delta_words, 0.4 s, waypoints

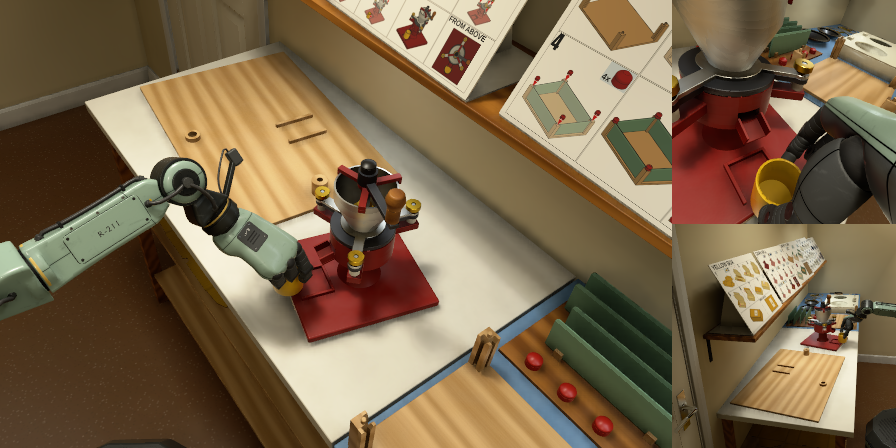R -61 804 680, 19 94 29, 83 0 -56, 32, tips 20 21 149, 20 90 150, 8 54 76, -14 52 68. Base. Camera 885, 2 71 70, 100 -3 0

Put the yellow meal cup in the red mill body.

R right 13 down 9 away 4 close 15t501516498i502485498m500499501r500500500 B500500500
